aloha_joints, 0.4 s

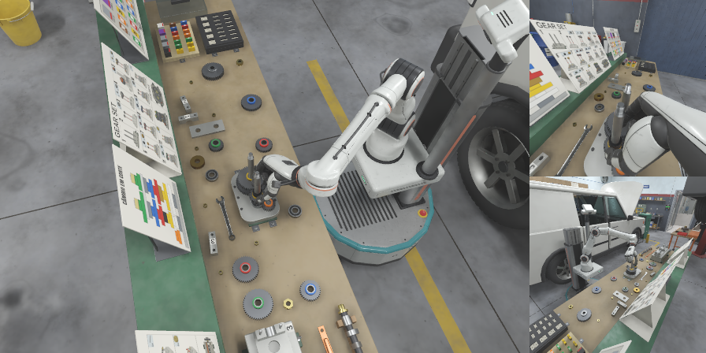R joints -35 18 84 -76 100 111, 658 184 934, 47 1 -88, 1 -100 0, 22, tips 22 36 176, 22 97 178, 9 61 103, -14 58 92, -31 56 83. Torso joints 286. Base. Camera 824 801 2060, -15 -50 -85, -96 28 1
[-0.605, 0.307, 1.472, -1.332, 1.740, 1.932, 0.16, 0.022, 0.036, 0.176, 0.022, 0.097, 0.178, 0.009, 0.061, 0.103, -0.014, 0.058, 0.092, -0.031, 0.056, 0.083, 0.286, 0.000, 0.000, 0.000]

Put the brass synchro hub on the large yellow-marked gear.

[-0.618, 0.244, 1.486, -1.346, 1.775, 1.872, 0.16, 0.021, 0.036, 0.176, 0.021, 0.096, 0.178, 0.009, 0.061, 0.105, -0.014, 0.057, 0.094, -0.031, 0.055, 0.085, 0.286, 0.000, 0.000, 0.000]
